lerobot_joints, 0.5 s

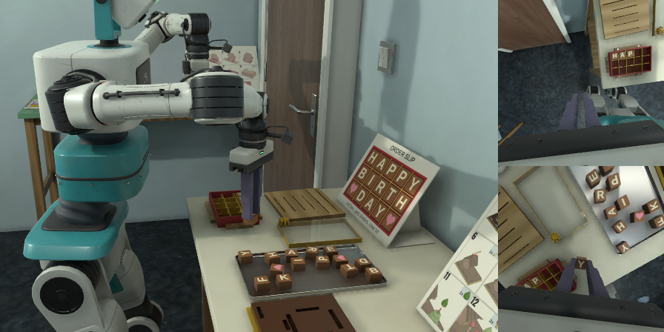R joints 100 30 -107 111 -86 76 -69, 398 -101 67, 0 -1 -100, -53 -85 1, 26. L joints 146 70 -118 141 -59 93 76, 260 260 218, 0 0 -100, 16 -99 0, 14. Torso joints 380. Base. Camera 335 -1200 562, 5 94 -33, 100 -5 2
{"right_j1.pos": 100.2, "right_j2.pos": 30.4, "right_j3.pos": -107.0, "right_j4.pos": 111.3, "right_j5.pos": -85.9, "right_j6.pos": 76.3, "right_j7.pos": -69.0, "right_grip.pos": 21, "left_j1.pos": 146.1, "left_j2.pos": 70.3, "left_j3.pos": -117.7, "left_j4.pos": 140.6, "left_j5.pos": -59.4, "left_j6.pos": 93.4, "left_j7.pos": 75.9, "left_grip.pos": 11, "t1.pos": 379.6, "forward.pos": 0.0, "left.pos": 0.0, "turn_left.pos": 0.0}

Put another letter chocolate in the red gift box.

{"right_j1.pos": 97.9, "right_j2.pos": 16.5, "right_j3.pos": -104.1, "right_j4.pos": 102.1, "right_j5.pos": -84.9, "right_j6.pos": 77.1, "right_j7.pos": -102.9, "right_grip.pos": 18, "left_j1.pos": 146.0, "left_j2.pos": 70.3, "left_j3.pos": -117.8, "left_j4.pos": 140.7, "left_j5.pos": -59.5, "left_j6.pos": 93.3, "left_j7.pos": 75.9, "left_grip.pos": 11, "t1.pos": 380.2, "forward.pos": 0.1, "left.pos": 0.0, "turn_left.pos": 0.0}
